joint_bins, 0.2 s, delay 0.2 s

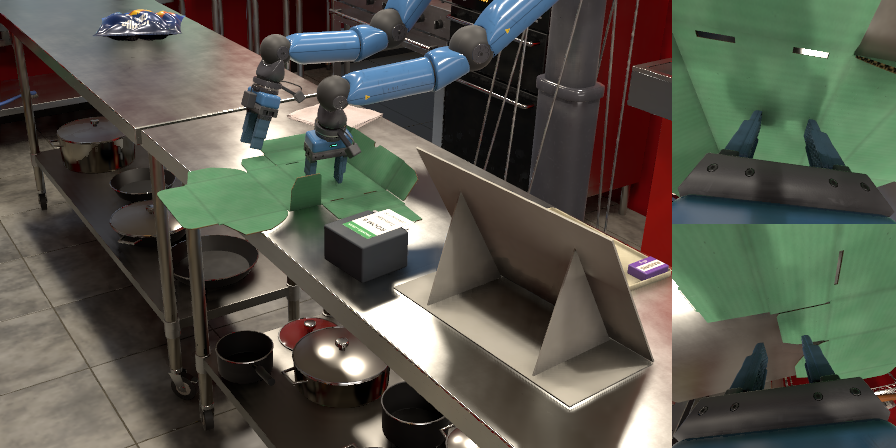R joints 0 35 60 3 -74 3, 712 -205 1015, 35 5 -93, 5 100 7, 49. L joints -13 44 40 14 -82 -85, 646 26 988, -2 -25 -97, 99 -11 0, 60. Torso joints 845. Base. Camera 1586 1641 1801, -46 -77 -44, -86 52 0

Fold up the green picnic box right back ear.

126 133 109 127 142 130 133 128 128 128 128 128 128 166 128 128 128 128
